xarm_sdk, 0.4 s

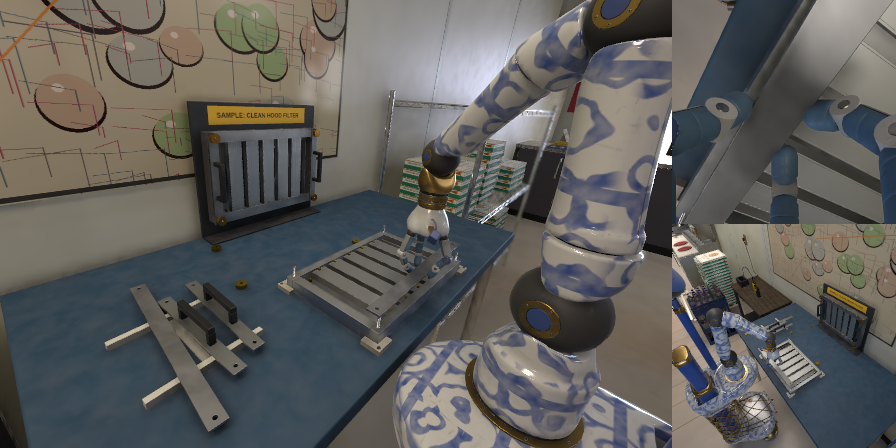R 316 -141 951, 0 0 -100, 100 5 0, 33, tips 0 -30 146, 18 12 145, -19 12 145. Base. Camera 73 455 1301, 59 -70 -39, -74 -66 7
arm.set_servo_cartesian([316.2, -140.9, 951.4, -179.8, -0.3, 92.7])
arm.set_gripper_position(199)
arm.move_thumb(0.0, -29.7, 146.4)
arm.move_index(18.2, 12.0, 144.8)
arm.move_middle(-19.2, 11.6, 144.9)
base.move(0.0, 0.0, 0.0)

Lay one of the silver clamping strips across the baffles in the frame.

arm.set_servo_cartesian([310.5, -155.8, 936.9, -178.9, 0.5, 90.5])
arm.set_gripper_position(105)
arm.move_thumb(0.0, -21.4, 143.7)
arm.move_index(14.2, 8.0, 142.8)
arm.move_middle(-15.1, 8.8, 142.9)
base.move(0.0, 0.1, 0.0)
